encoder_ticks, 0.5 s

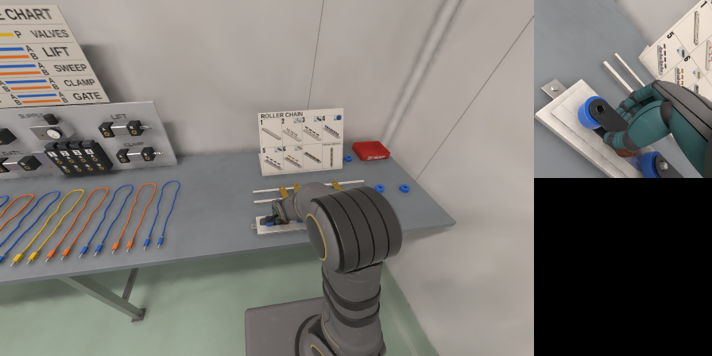R joints -28 12 -22 133 -6 -1 14, 460 49 45, 0 1 -100, 100 0 0, 26, tips 13 18 105, 18 56 105, 3 56 106. Torso joints 552. Base. Head -8 43. Camera 22 148 669, 72 -10 -68, -14 -99 0
1725,2186,1793,3556,1981,2040,2208,26,13,18,105,18,56,105,3,56,106,552,0,0,2048,1958,2538

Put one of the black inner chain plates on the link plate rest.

1725,2186,1793,3556,1981,2040,2208,1,14,35,101,17,47,103,4,50,103,552,0,0,2048,1958,2538
